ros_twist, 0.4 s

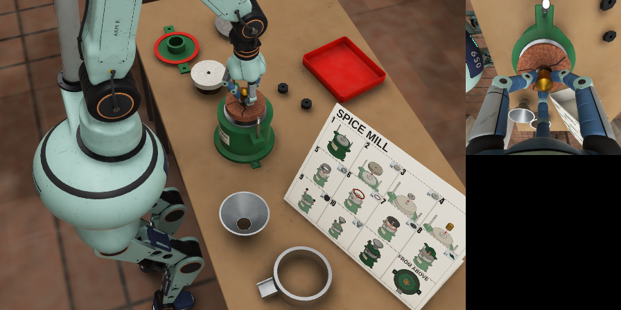R 295 -3 187, 1 0 -100, 86 -51 1, 20, tips 0 -18 146, 16 11 147, -14 7 146. Base. Camera -63 -894 1275, 20 54 -82, 94 -34 0

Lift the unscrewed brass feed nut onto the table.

twist: {linear: {x: 0.003, y: 0.000, z: 0.001}, angular: {x: 0.00, y: 0.01, z: 2.03}}
gripper: {position: 0.005}
thumb: {thumb_x: 0.000, thumb_y: 0.000, thumb_z: 0.000}
index: {index_x: 0.001, index_y: -0.003, index_z: 0.001}
middle: {middle_x: 0.002, middle_y: 0.003, middle_z: 0.000}
cmd_vel: {linear: {x: 0.000, y: 0.000}, angular: {z: 0.000}}
